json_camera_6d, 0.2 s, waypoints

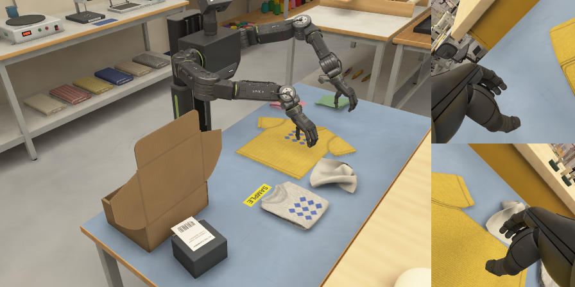R 348 -12 1462, 4 84 55, 76 33 -56, 48, tips 13 9 104, 18 70 105, 3 70 105, -11 70 102, -23 72 92. L 565 -160 1670, 4 84 54, -77 -32 56, 48, tips 12 -9 104, 18 -70 105, 3 -70 105, -10 -70 102, -23 -72 92. Base. Camera 882, -4 -84 -55
{"right": {"position": [0.348, -0.012, 1.462], "rotation": [0.648, -0.439, 0.622, 0.760, 0.330, -0.559], "gripper": 0.048, "thumb": [0.013, 0.009, 0.104], "index": [0.018, 0.070, 0.105], "middle": [0.003, 0.070, 0.105], "ring": [-0.011, 0.070, 0.102], "little": [-0.023, 0.072, 0.092]}, "left": {"position": [0.565, -0.160, 1.670], "rotation": [-0.642, 0.440, -0.628, -0.765, -0.323, 0.557], "gripper": 0.048, "thumb": [0.012, -0.009, 0.104], "index": [0.018, -0.070, 0.105], "middle": [0.003, -0.070, 0.105], "ring": [-0.010, -0.070, 0.102], "little": [-0.023, -0.072, 0.092]}, "base": [0.000, 0.000, 0.000]}

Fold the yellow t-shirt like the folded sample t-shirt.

{"right": {"position": [0.348, -0.012, 1.462], "rotation": [0.648, -0.438, 0.623, 0.760, 0.330, -0.559], "gripper": 0.048, "thumb": [0.013, 0.009, 0.104], "index": [0.018, 0.069, 0.105], "middle": [0.003, 0.070, 0.105], "ring": [-0.011, 0.071, 0.102], "little": [-0.023, 0.072, 0.092]}, "left": {"position": [0.565, -0.160, 1.669], "rotation": [-0.643, 0.439, -0.628, -0.765, -0.324, 0.557], "gripper": 0.048, "thumb": [0.013, -0.010, 0.104], "index": [0.018, -0.070, 0.105], "middle": [0.003, -0.069, 0.105], "ring": [-0.010, -0.069, 0.102], "little": [-0.023, -0.072, 0.092]}, "base": [-0.005, -0.052, 0.000]}
